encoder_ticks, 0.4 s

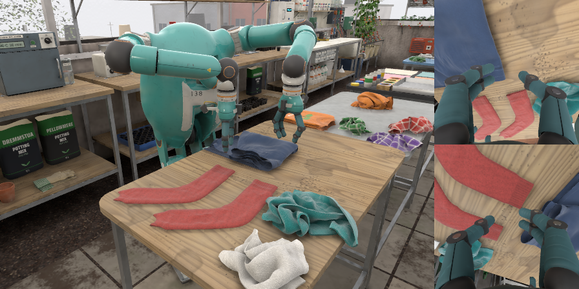R joints 91 49 -80 98 91 -81 -73, 464 -116 925, 1 -1 -100, -77 64 -1, 41, tips 0 -29 146, 12 29 147, -12 29 147. L joints 102 41 -95 79 -76 73 59, 522 99 923, -1 1 -100, 100 5 -1, 41, tips 0 29 146, 12 -29 146, -12 -28 146. Torso joints 482. Base. Camera 1221 -637 1317, -77 50 -39, 54 84 -1
3081,2611,1137,3164,3083,1124,1215,41,0,-29,146,12,29,147,-12,29,147,3204,2517,962,2952,1179,2879,2716,41,0,29,146,12,-29,146,-12,-28,146,482,0,0,2048

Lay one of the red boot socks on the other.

3087,2582,1138,3123,3085,1118,1240,40,0,-29,146,12,28,147,-12,28,147,3203,2516,959,2930,1180,2876,2761,41,0,29,146,12,-29,146,-12,-29,146,482,0,0,2048
